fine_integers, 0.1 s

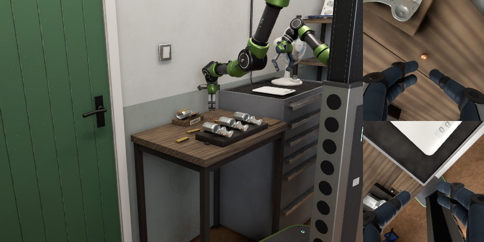R 410 -197 284, 0 0 -100, -52 -85 0, 39, tips 0 -29 145, 12 28 146, -12 28 146. L 628 127 71, -1 0 -100, 71 -71 -1, 17, tips 0 17 145, 12 -16 146, -12 -16 146. Base. Camera -890 1354 558, 80 -53 -28, -56 -83 -2
40990,-19686,28448,-30210,8551,53,3923,0,-2852,14524,1152,2774,14645,-1151,2788,14639,62835,12712,7093,-28978,-12031,147,1652,0,1734,14547,1151,-1616,14639,-1151,-1641,14649,0,0,0

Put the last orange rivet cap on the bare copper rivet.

40896,-19684,28464,-30208,8551,48,3909,0,-2866,14523,1152,2704,14653,-1151,2695,14646,62892,12734,4136,-28868,-12389,40,1678,0,1724,14533,1152,-1655,14651,-1151,-1680,14662,3,-11,-3
